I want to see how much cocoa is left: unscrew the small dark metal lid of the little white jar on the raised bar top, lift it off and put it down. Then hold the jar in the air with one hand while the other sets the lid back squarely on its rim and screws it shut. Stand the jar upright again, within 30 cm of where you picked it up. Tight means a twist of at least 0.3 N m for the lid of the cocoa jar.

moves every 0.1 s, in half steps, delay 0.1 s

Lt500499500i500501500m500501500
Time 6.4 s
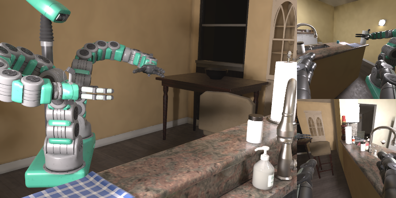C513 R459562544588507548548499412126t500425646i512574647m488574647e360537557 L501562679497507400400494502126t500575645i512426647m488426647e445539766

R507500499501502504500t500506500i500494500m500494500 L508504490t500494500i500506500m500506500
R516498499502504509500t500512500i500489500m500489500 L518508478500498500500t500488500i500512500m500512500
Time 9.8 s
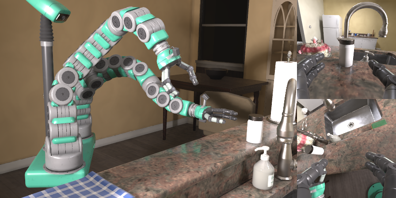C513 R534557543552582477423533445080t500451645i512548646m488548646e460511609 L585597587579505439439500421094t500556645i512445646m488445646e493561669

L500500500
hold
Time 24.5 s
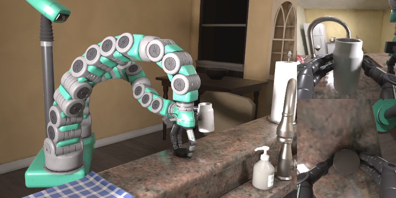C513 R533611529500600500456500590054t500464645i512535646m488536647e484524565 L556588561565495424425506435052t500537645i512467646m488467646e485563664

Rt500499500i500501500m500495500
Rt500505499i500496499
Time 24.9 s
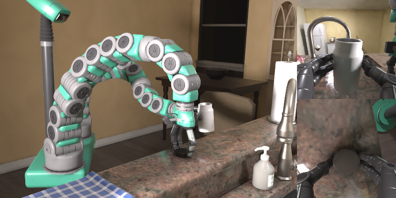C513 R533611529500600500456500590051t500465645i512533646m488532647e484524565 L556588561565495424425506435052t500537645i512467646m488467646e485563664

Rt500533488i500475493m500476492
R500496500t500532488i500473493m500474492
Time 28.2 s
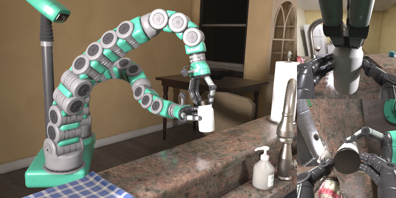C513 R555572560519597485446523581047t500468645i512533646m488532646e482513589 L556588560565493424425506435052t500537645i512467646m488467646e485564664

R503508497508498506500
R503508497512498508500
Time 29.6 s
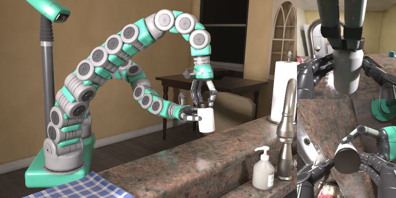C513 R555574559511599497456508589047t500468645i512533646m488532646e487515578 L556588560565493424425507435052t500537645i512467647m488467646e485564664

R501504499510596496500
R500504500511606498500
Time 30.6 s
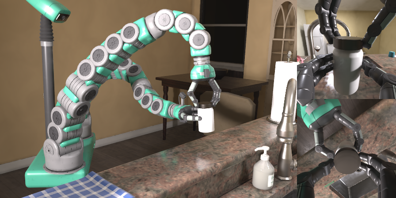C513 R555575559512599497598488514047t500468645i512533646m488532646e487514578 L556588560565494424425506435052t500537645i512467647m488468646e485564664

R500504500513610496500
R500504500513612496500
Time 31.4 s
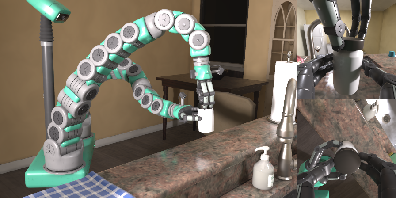C513 R555575559513599497508496400047t500468645i512533646m488531646e486513579 L556588560565494424425507435052t500537645i512467647m488467646e485564664

R500504500513600499500
R501504501511588498500
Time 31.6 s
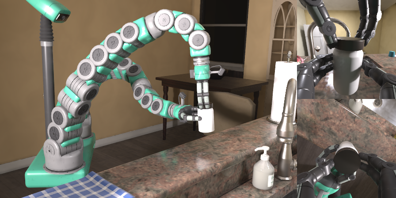C513 R555575559512599497468501405047t500468645i512533646m488531646e487513579 L556588560565494424425507435052t500537645i512467647m488467646e485564664

R501504501509574498500
R501504501509562498500
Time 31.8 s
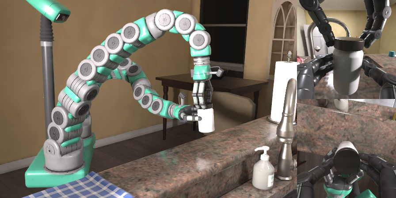C513 R555575559512599497439504421047t500468645i512532646m488531646e487513579 L556588560565494424425507435052t500537645i512467647m488467646e485564664

R501504501507550499500
R500504500506540497500
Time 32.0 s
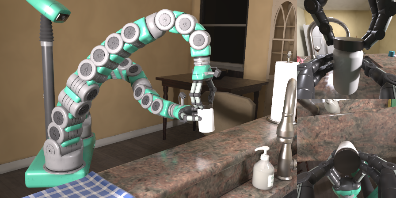C513 R555575560512599496423507436047t500468645i512533646m488532646e487513579 L556588560565494424424507435052t500536645i512467647m488467646e485564664

R500504500504534499500
R500504500504528499500
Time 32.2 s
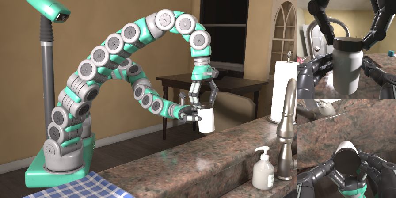C513 R555575559512599497415508448047t500468645i512532646m488532646e487513579 L556588560564494424424507436052t500536644i512467647m488467647e485564664

hold
R500502500501508499500
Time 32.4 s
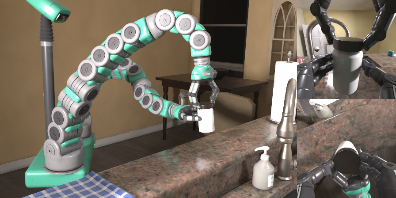C513 R555575560511599497410509456047t500468645i512532646m488532646e487513579 L556588560564494423424507436052t500536644i512467647m488467647e485564664

hold
hold
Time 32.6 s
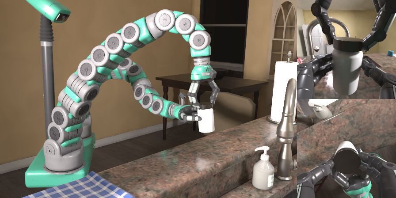C513 R555575560512599497410509458047t500468645i512533646m488531646e487513579 L556588560564494423424507436052t500536644i512467647m488466647e485564664

Rt500524493i500479495m500480495
R500504500500506500500t500508499i500493499m500493499
Rt500499500i500501500m500501500
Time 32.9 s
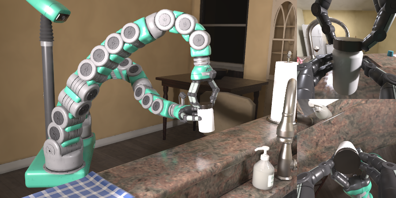C513 R555575560512599497410509458047t500468645i512533646m488532646e487513579 L556588560564494423423507436052t500536644i512467647m488466647e485564664

Rt500499500
Rt500499500i500502500m500502500
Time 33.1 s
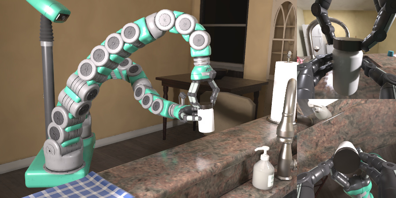C513 R555575560512599496409509459050t500466645i512533646m488532646e487513580 L556588560564494423424507436052t500536644i512467647m488466647e485564664

R500500500t500499500i500502500m500503500
R500488500501502499500t500496500i500506500m500506500
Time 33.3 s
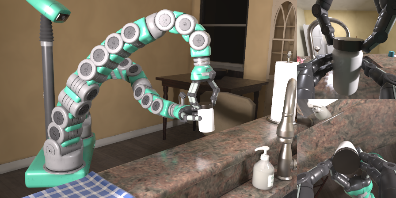C513 R555575560512599496409509460052t500464645i512534646m488533646e487513579 L556588560565494424424507435052t500536644i512467647m488467647e485564664

R497474500499500496500t500489500i500511500m500512500
R496466501498500489500t500483500i500515500m500516500
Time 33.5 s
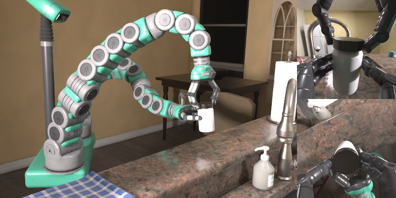C513 R555574560512599497409510460056t500462645i512536646m488535646e487513579 L556588560565493424425507435052t500536644i512467647m488467647e485564664

R494464503495500483500i500514500m500514500
R494468503495500483500t500492500m500509500 Lt500469491i500527492m500529491
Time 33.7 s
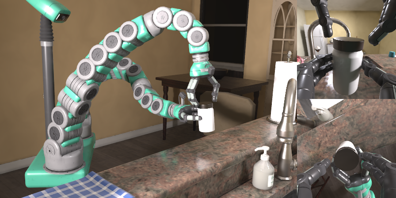C513 R555571560516599496409513460073t500454645i512544646m488544647e484511580 L556588560565493424425507435052t500536644i512467647m488467647e485564664

R494474503496500487500
R496488501
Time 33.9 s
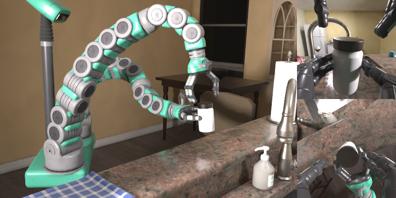C513 R554567560522597494410518460088t500447645i512552646m488551647e479508583 L556588560565493424425506435052t500536644i512467647m488467647e485564664

hold
R501498499499500499500
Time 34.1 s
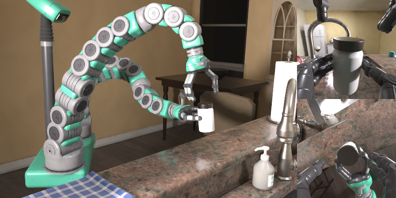C513 R554566560524597493411520460090t500446645i512553646m488552647e477507584 L556588560565493424425506435052t500536645i512467647m488467646e485564664

hold
R499498499 L503500500
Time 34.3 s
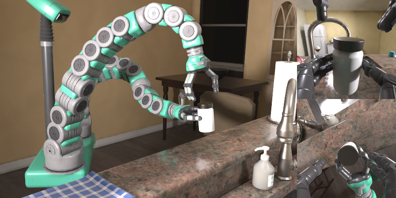C513 R554566560525597493411520460090t500446645i512553646m488552647e477507584 L556588560565493424425506435052t500536645i512467647m488467646e485564664

R493494495499500496500 L515500505500498500500
R486488491496500493500e477494516 L532500512501496501500
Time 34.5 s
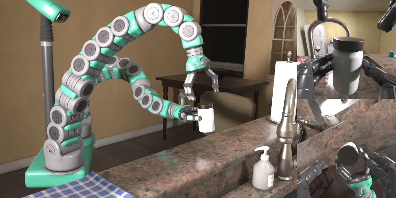C513 R554566560525597493411520460090t500446645i512553646m488552647e477507584 L556588560565493424425506435052t500536645i512467647m488467646e485564664

R475482485493502490500e463488522 L554500521501492504500
R466482477492502488500e449482521 L571500528500490506500
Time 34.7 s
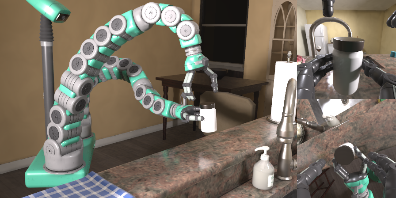C513 R553564559528596492411522459090t500446645i512553646m488552647e474506586 L560588561566494425425506434052t500536645i512467647m488467646e486564663

R456482472491500484500 L582500531500488508500
R448480463488502481500 L590500534500486508500
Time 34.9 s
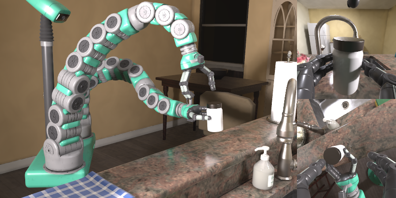C513 R549563556532594489412525459090t500446645i512553646m488552647e469504588 L567588565569496427428505431052t500536645i512467647m488467646e487565663

R443488460487502482500 L592504533501484507500
R444492462487502482500 L592510536502484509500
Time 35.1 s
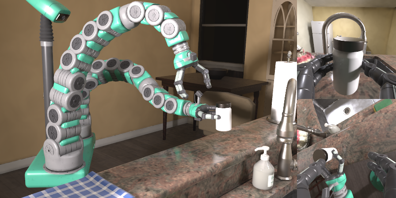C513 R544560552539591486414530459090t500446645i512553646m488553647e461502591 L577588568572498430430503428052t500536645i512467647m488467646e489565661

R452500468489502485500 L587518534500484508500
R459500475491502487500 L579530531501486507500
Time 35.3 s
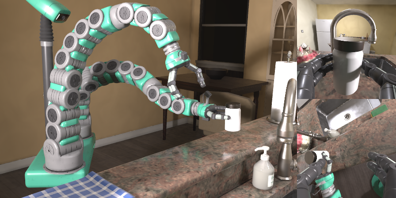C513 R538560548545587481416534457090t500446645i512553646m488553647e452501593 L587590572575500434434501425052t500536645i512467647m488467646e492565658

R470500479492502491500 L557542521501490504500
R478500485495502494500 L532542512500494503500
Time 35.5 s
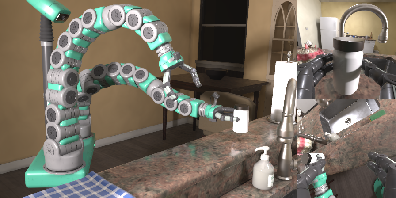C513 R534560545550584478418538457090t500446645i512553646m488553647e446500594 L596593575578503438438500422052t500536645i512467647m488467646e495567655

R490500492 L512542505
L504530502
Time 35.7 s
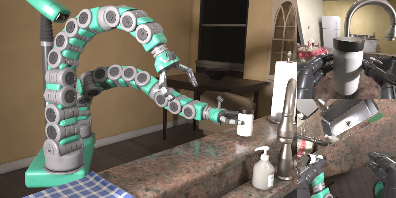C513 R531559543552582476419539456090t500446645i512553646m488553647e442500595 L600598577579503439439499421052t500536645i512467647m488467646e497571653

L500516500
hold
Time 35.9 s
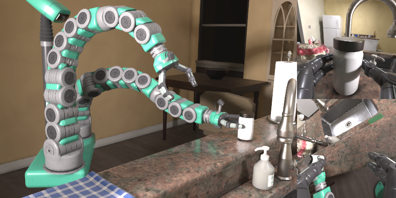C513 R531559543552582476419539457090t500446645i512553646m488553647e442500595 L600601577580504440440499420052t500536645i512467647m488467646e497573653

hold
L500502500t500475494i500520495m500521494
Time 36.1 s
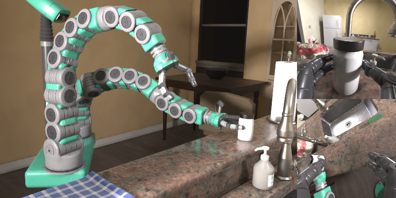C513 R531559543552582476419539457090t500446645i512553646m488553647e442500595 L600601577580503440440499420052t500536645i512467647m488467646e497573653

L500502500500502500500t500492499i500507499m500507499
Lt500501500i500499500m500499500
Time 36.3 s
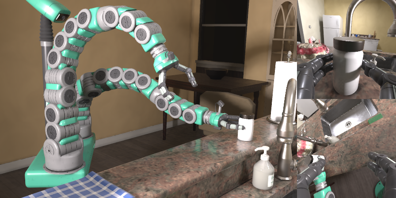C513 R531560543552582476419539457090t500446645i512553646m488553647e442500595 L600601577580503440440499420052t500537645i512467647m488467646e497573652

Lt500501500i500499500m500499500
Lt500501500i500498500m500498500
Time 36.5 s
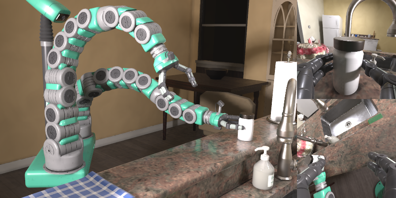C513 R531560543552582476419539457090t500446645i512553646m488553647e442500595 L600601577579503439439499421056t500539645i512465647m488465646e498573653

L499500501t500501500i500498500m500498500
L490500509t500505500i500493500m500493500
L476498519t500512500i500488500m500488500
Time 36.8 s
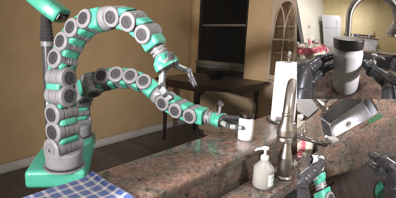C513 R531560543552582476419539457090t500446645i512553646m488553647e442500595 L600602577579503439439499421058t500539645i512465647m488464646e498573653

L460494531t500516500i500484500m500484500
L447488540t500517500i500483499m500483500e483480574
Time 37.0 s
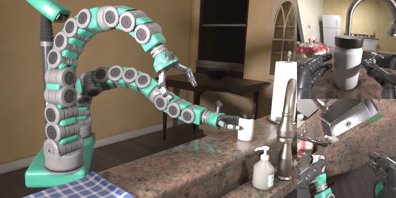C513 R531560543552582476419539457090t500446645i512553646m488553647e442500595 L597602579579504439439499421068t500544645i512459647m488459647e496573656

L440478546t500509500e486470588
L435468548t500504500i500493500e484464593
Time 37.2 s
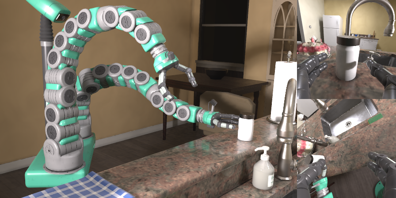C513 R531560543552582476419539457090t500446645i512553646m488553647e442500595 L592601583580503440440499420089t500555645i512449647m488448647e494571664

L440460544i500497500e485452579
L451462539e484450560
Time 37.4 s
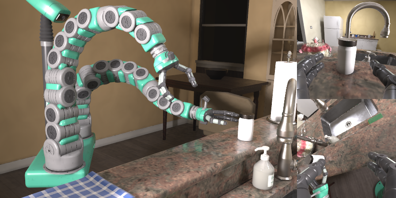C513 R531559543552582476419539457090t500446645i512553646m488553647e442500595 L585598588580503440440499420099t500559645i512443646m488443647e492568674

L466470531
L478478520
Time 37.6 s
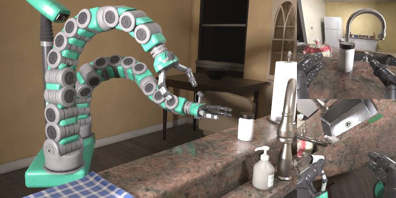C513 R531559543552582476419539457090t500446645i512553646m488553647e442500595 L579593592580503440440499420099t500559645i512442647m488442647e490562680

L488488508
R500500500 L498494504
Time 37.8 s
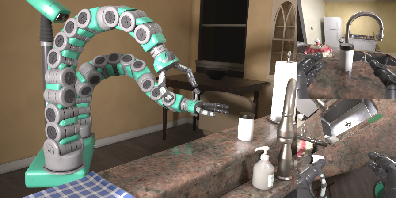C513 R531560543552582476419539457090t500446645i512553646m488553647e442500595 L576591595580503440440499420100t500559645i512442647m488442647e489560683

hold
hold
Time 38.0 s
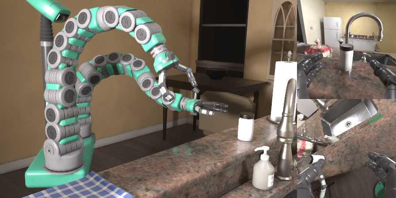C513 R531560543552582476419539457090t500446645i512553646m488553647e442500595 L576591595579503439439499421100t500559645i512442647m488442647e489559684

hold
hold
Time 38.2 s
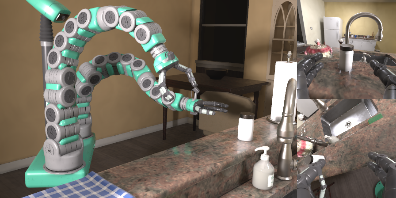C513 R531560543552582476419539457090t500446645i512553646m488553647e442500595 L576591595579503439439499421100t500559645i512442647m488442647e489559684

hold
hold
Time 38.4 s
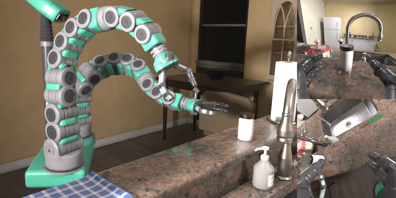C513 R531560543552582476419539457090t500446645i512553646m488553647e442500595 L576591595579503439439499421100t500559645i512442647m488442647e489559684

hold
hold
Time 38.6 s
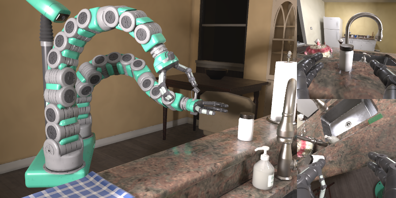C513 R531560543552582476419539457090t500446645i512553646m488553647e442500595 L576591595579503439439499421100t500559645i512442647m488442647e489559684

hold
hold
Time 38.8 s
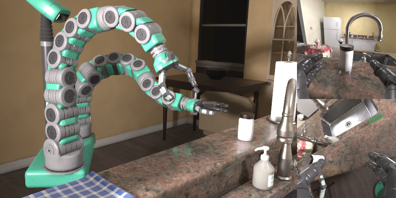C513 R531559543552582476419539457090t500446645i512553646m488553647e442500595 L576591595579503439439499421100t500559645i512442647m488442647e489559684

done
